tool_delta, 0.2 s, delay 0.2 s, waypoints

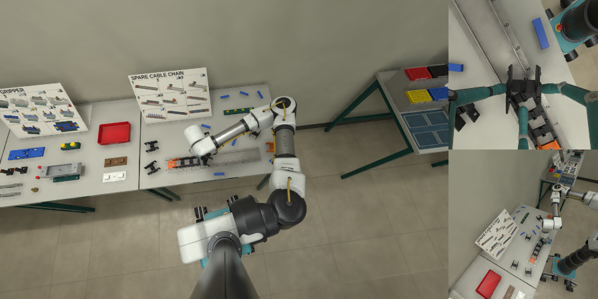R -122 1017 338, 0 100 0, -76 0 -65, 46, tips 0 -35 199, 30 19 199, -15 9 196. Base. Camera 1095, 0 93 36, 100 0 0

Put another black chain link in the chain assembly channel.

R497484511501501452485t500511498i488484497m501499500
